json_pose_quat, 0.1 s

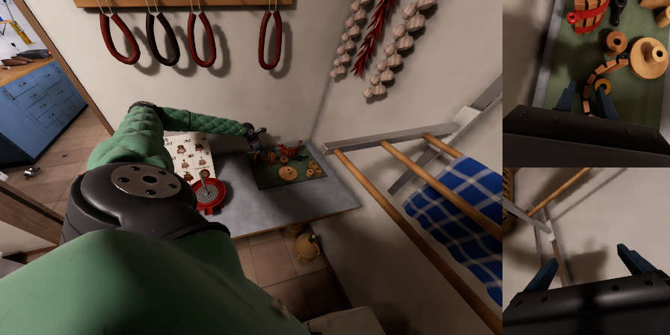R 335 -595 1638, 59 -32 -74, 67 71 23, 110. L 760 615 890, 43 -27 -86, -53 -85 0, 38. Base. Head 46 46. Camera 112 60 1619, 48 50 -72, 72 -70 0
{"right": {"position": [0.335, -0.595, 1.638], "rotation": [0.357, 0.382, 0.852, -0.028], "gripper": 0.110}, "left": {"position": [0.760, 0.615, 0.890], "rotation": [0.072, 0.928, -0.266, 0.250], "gripper": 0.038}, "base": [0.000, 0.000, 0.000], "head": [0.798, 0.800]}

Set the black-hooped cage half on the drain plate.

{"left": {"position": [0.760, 0.615, 0.887], "rotation": [0.071, 0.928, -0.266, 0.250]}}
